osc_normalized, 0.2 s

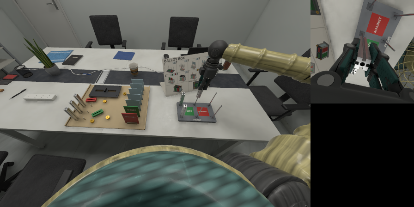R 569 -455 220, -2 0 -100, -95 30 1, 21. Base. Head -15 51. Camera 124 -21 710, 61 -16 -78, -26 -97 0

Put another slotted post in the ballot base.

[-0.007, -0.003, -0.150, 0.000, 0.000, 0.000, 1.00, 0.000, 0.000, 0.000, 0.000, 0.000]
